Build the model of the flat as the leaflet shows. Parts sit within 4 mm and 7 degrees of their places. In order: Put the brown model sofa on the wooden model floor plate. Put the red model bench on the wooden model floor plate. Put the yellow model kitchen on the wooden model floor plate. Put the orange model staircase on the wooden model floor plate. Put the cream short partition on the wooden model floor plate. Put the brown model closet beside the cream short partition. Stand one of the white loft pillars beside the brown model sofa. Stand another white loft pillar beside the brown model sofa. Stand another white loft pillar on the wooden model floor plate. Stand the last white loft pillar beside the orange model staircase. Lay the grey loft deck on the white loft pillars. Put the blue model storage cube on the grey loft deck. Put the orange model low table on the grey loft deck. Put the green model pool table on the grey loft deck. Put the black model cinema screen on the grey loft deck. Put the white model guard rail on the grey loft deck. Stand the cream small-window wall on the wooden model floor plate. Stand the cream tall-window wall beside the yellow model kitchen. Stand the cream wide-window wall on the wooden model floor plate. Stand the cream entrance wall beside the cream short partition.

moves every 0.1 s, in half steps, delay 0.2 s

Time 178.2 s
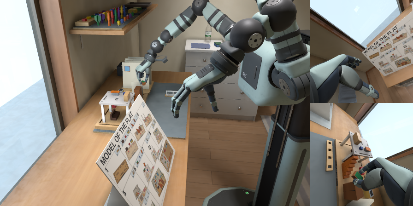C527 R478632569501600500410501456006t512526604i513552605m506537556r492535550e553538585 L523576391501600500600499509081t513510603i518411604m503411605r489410602e577510445

R434482423500546500500
R437490420501544501500
R441498419501540501500
R449510422500536500500
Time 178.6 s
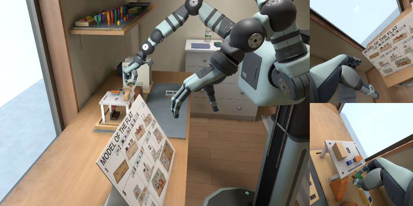C527 R463628553501600500401501488006t512526604i513552605m506537556r492535550e542537567 L523576391501600500600499509081t513510603i518411604m503411605r489410602e577510445

R459520430499532501500
R473526449499522501500
R488524468500512500500
R496516487501506501500
